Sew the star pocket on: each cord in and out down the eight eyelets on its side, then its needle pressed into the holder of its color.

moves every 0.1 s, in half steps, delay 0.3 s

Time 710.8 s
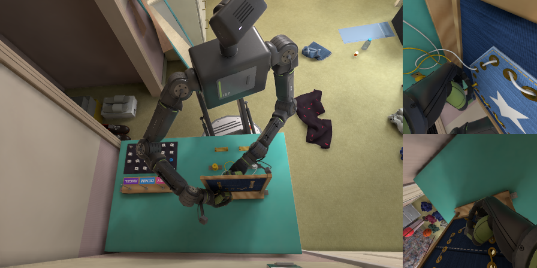C565 R497763294592524530484595474000t518538605i521552607m506544572r490541563l479539557e407736344 L486766307419470449516406530000t519462607i519448609m507455563r490457556l478458551e570766402

Rt501509496m500500497l500500498
Rm500500497r500501497l500500498
hold
Rm500500497r500501498l500501498 Lt500492495i502509494
Lt500497498i501503498
Lt500501500i500499500
Ri498491494m500501499r499501499l500501499 Lt500503500i500497500
Lt500506500i499495500
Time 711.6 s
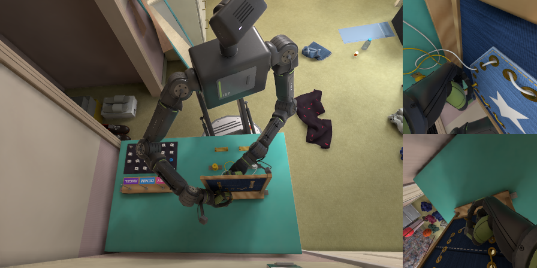C565 R497763294592524530484595475000t518538605i522552608m506544564r490542557l479540552e407736344 L486766307419470449516406530000t519462607i519448609m507455563r490457556l478458551e570766402

Lt499507501i498490499m500501505r500502504l501502504
Lt499503500i498490499m500501506r500501504l500501503
Li499494499m500500506r500502507l501502506
Li500499500m500500506l500500503
Li500502500m500501505r500500504l500500503
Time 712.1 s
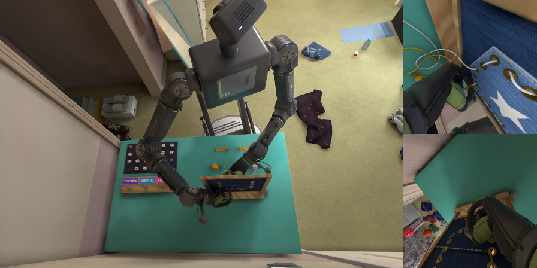C565 R497763293592524530484595474000t518538605i522552608m506545563r490542556l478542551e407736344 L486766307419470449516406530003t519467607i518442608m507455564r490458557l478459552e570766402

L505500503r500500502l500500502
L513502509r500500502
R503498500 L523504519i500501500m499500501
R509494484 L528502533r500500502l500500501
R519490467t502508496r500501499 L529498543498502499500
